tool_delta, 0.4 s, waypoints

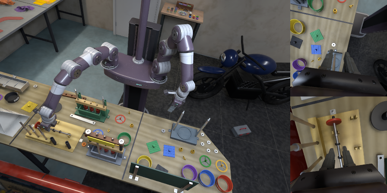R -497 1069 553, -26 96 7, 24 0 97, 27. L 281 859 640, -16 99 5, 24 -1 97, 36. Base. Camera 1132, 10 77 64, 99 -13 0

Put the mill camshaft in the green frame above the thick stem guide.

R493500522500500500500 L500500500 B500500500
